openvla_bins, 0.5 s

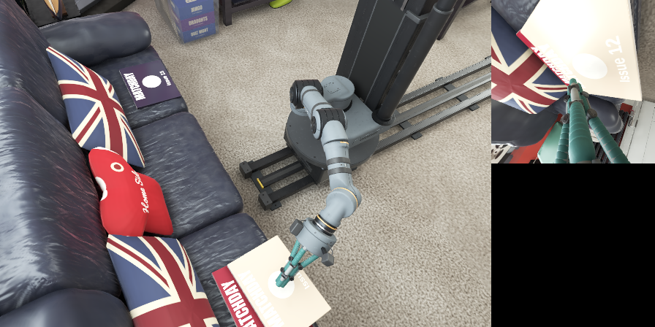R 101 339 927, -55 81 20, 44 7 90, 2. Base. Camera 1443, 1 -54 -84

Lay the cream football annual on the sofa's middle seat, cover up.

128 128 128 128 128 128 0 51 128 128
